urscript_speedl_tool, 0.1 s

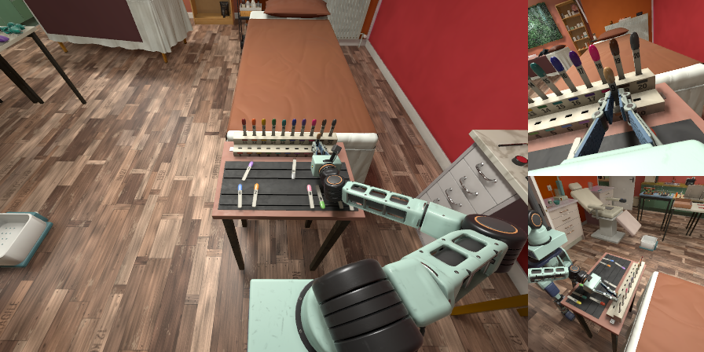R 226 654 655, 1 29 96, 100 0 -1, 13. Base. Camera 713, 0 80 61, 100 0 0

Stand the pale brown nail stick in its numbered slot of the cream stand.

speedl(in_tool([-0.003, -0.001, 0.001, 0.00, 0.00, 0.00]), a=5)
rq_move(240)
set_base([0.000, 0.000, 0.00])
